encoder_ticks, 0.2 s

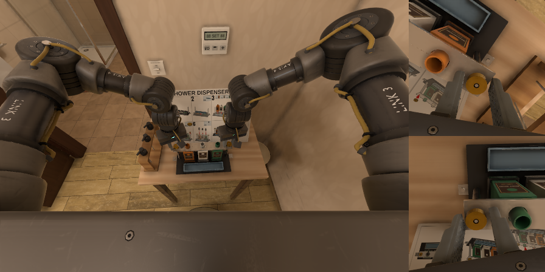R joints 101 11 -124 110 -56 0 -10, 454 -114 938, 0 0 -100, -26 97 0, 32. L joints 94 17 -113 113 -69 -5 27, 440 129 939, 0 0 -100, -38 93 0, 32. Torso joints 813. Base. Head 0 56. Camera 121 0 1497, 56 0 -83, 0 -100 0
3198,2175,632,3300,1407,2046,1939,32,3114,2245,767,3337,1264,1989,2351,32,813,0,0,2048,2047,2687

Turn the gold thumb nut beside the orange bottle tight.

3199,2173,630,3300,1410,2047,1898,0,3111,2248,771,3337,1260,1989,2395,0,813,0,0,2048,2047,2687
